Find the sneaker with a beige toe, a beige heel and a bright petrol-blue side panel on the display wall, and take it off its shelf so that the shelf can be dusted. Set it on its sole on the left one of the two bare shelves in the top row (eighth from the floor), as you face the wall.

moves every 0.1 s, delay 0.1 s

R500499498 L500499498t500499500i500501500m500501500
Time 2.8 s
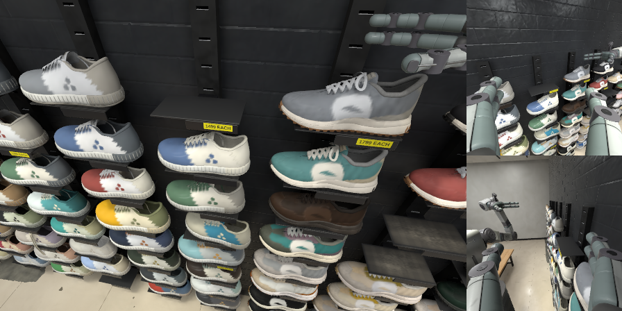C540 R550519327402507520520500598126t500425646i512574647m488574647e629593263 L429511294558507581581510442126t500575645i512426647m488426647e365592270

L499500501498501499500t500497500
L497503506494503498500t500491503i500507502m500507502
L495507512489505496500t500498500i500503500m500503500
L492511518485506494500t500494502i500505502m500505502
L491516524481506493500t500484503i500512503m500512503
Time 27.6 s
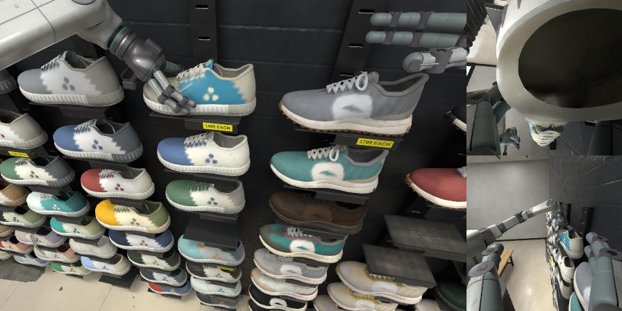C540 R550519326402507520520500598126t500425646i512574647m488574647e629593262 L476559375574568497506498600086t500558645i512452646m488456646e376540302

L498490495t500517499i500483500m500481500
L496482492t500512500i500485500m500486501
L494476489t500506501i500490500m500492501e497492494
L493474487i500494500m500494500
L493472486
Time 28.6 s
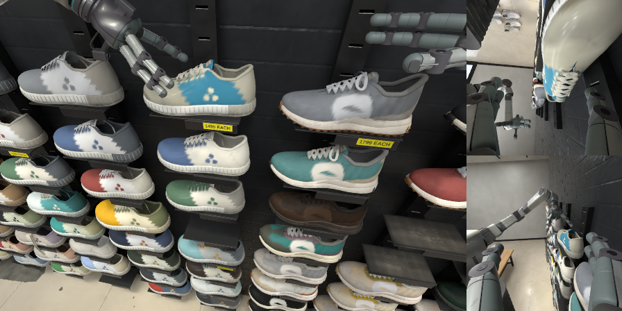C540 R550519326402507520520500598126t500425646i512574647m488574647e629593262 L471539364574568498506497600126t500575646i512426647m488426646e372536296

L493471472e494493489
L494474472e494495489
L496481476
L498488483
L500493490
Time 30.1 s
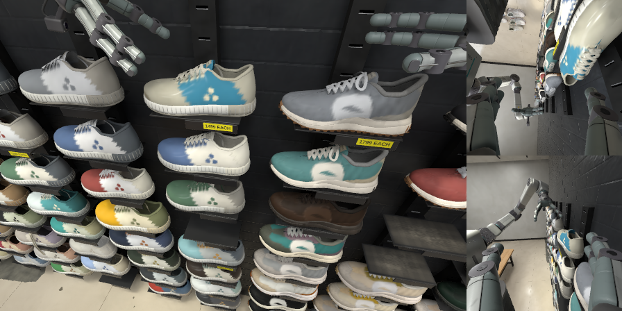C540 R550519326402507520520500598126t500425646i512574647m488574647e629593263 L467525350574568497506497600126t500575646i512426647m488426646e368534290

hold
hold
hold
hold
hold
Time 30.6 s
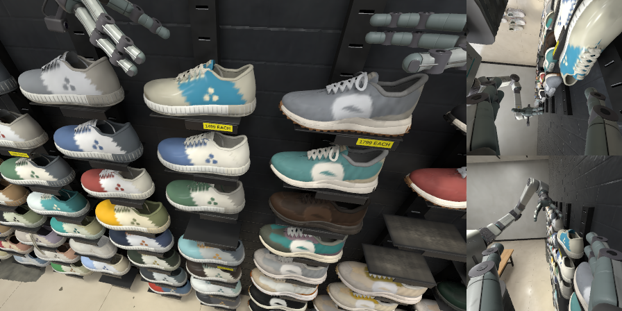C540 R550519326402507520520500598126t500425646i512574647m488574647e629593263 L467525350574568497506497600126t500575646i512426647m488426646e368534290

done
